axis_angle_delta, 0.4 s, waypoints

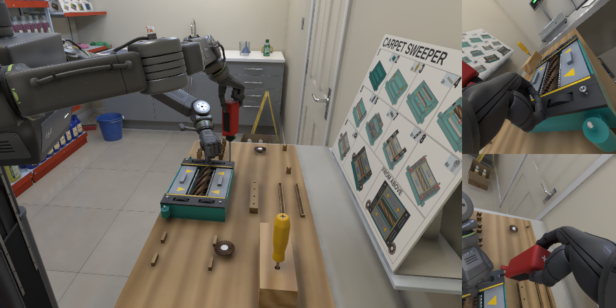R 554 208 262, 2 -1 -100, 87 49 1, 35, tips 6 14 104, 22 60 105, 7 63 105, -9 36 47, -18 35 43. L 483 226 59, 6 -33 -94, -16 93 -34, 0, tips 14 -35 89, 16 -44 91, 6 -36 59, -9 -34 52, -18 -33 47. Base. Camera 396 -694 548, 16 88 -44, 99 -17 1

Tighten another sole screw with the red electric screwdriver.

right position: 0.1 -0.1 -0.3; rotation: -0.28 0.21 -0.94 0.5; gripper: 1.9; thumb: 1.6 4.4 -1.9; index: -0.4 -1.9 -0.6; middle: -0.3 -2.5 -1.1; ring: 0.0 0.0 0.0; little: 0.0 0.0 0.0
left position: 0.0 0.0 -0.4; rotation: -0.93 0.37 0.00 0.3; gripper: 0.0; thumb: 0.1 0.1 0.0; index: 0.0 0.2 -0.1; ring: 0.0 0.0 0.0; little: 0.0 0.0 0.0
